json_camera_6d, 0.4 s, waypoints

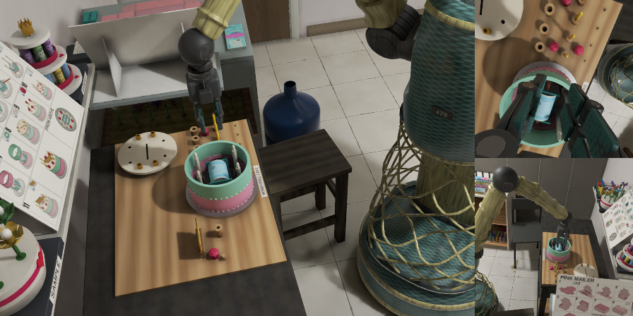R -72 -100 1419, 11 71 69, 98 -20 5, 32. Camera 1104, -11 -71 -69
{"arm": {"position": [-0.072, -0.100, 1.419], "rotation": [-0.170, -0.673, 0.720, 0.979, -0.196, 0.049], "gripper": 0.032}}

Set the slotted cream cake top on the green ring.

{"arm": {"position": [-0.206, -0.156, 1.499], "rotation": [-0.170, -0.676, 0.717, 0.980, -0.193, 0.051], "gripper": 0.032}}
